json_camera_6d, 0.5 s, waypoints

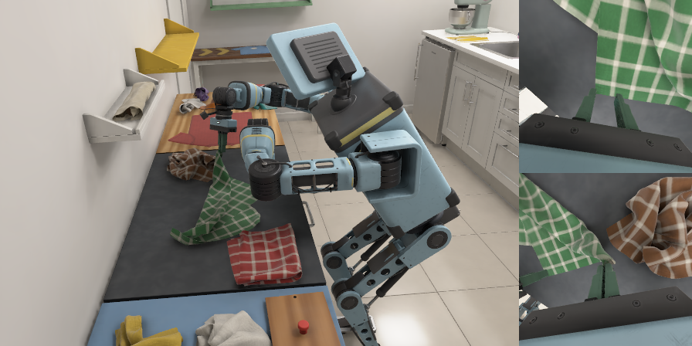R -148 -95 1673, -6 98 21, -70 -19 68, 2. L 3 29 1563, 4 88 47, -73 -29 62, 34. Base. Camera 1600, -4 -88 -46
{"right": {"position": [-0.148, -0.095, 1.673], "rotation": [-0.707, 0.102, -0.699, -0.704, -0.189, 0.685], "gripper": 0.002}, "left": {"position": [0.003, 0.029, 1.563], "rotation": [-0.682, 0.365, -0.634, -0.730, -0.292, 0.618], "gripper": 0.034}, "base": [0.000, 0.000, 0.000]}

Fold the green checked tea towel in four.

{"right": {"position": [-0.148, -0.095, 1.673], "rotation": [-0.709, 0.098, -0.699, -0.703, -0.188, 0.686], "gripper": 0.000}, "left": {"position": [0.007, 0.052, 1.583], "rotation": [-0.668, 0.375, -0.643, -0.743, -0.288, 0.604], "gripper": 0.030}, "base": [0.000, 0.000, 0.000]}
